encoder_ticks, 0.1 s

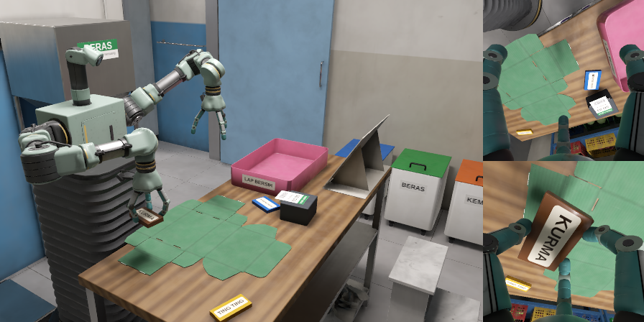R joints 101 38 -94 108 -116 109 138, 469 -170 1006, 0 1 -100, 24 97 0, 64, tips 0 -52 147, 28 19 145, -29 19 146. L joints 141 51 -124 109 -94 108 104, 418 288 1141, 0 1 -100, 0 100 1, 142, tips 0 82 147, 71 -41 147, -71 -41 147. Torso joints 361. Base. Camera 1295 -1049 1664, -45 81 -38, 87 49 1
3195,2476,979,3276,725,3292,3623,64,0,-52,147,28,19,145,-29,19,146,3651,2627,638,3291,980,3274,3234,142,0,82,147,71,-41,147,-71,-41,147,361,0,0,2048

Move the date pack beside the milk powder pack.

3196,2477,978,3276,725,3293,3622,49,0,-32,144,28,5,143,-30,7,144,3651,2627,639,3291,981,3274,3235,142,0,82,147,71,-41,147,-71,-41,147,361,8,43,2044
